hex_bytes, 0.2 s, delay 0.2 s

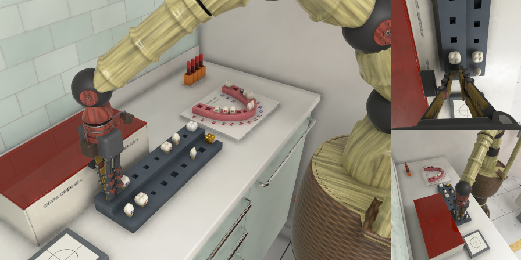R -210 632 644, 0 100 -1, 82 0 -58, 17. Camera 710, 0 58 82, 100 0 0

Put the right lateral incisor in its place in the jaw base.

81E8136BD80B80280EFFF
